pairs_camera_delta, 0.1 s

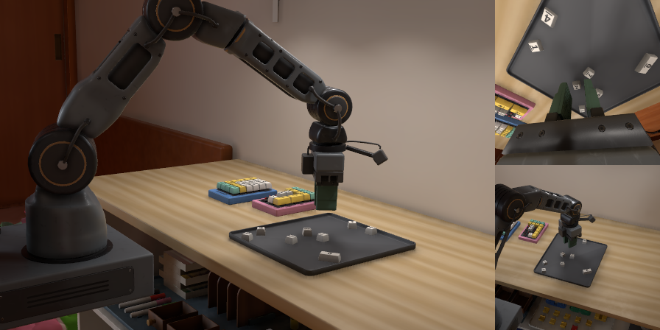R 152 71 1277, -1 98 21, 0 21 -98, 24. Base. Camera 407, 2 -98 -21

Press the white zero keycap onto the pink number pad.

position x=+3 y=+15 z=-60 rotation rx=-0.6 ry=+9.2 rz=+2.3 | base forward=+0 left=+0 turn_left=+0.0
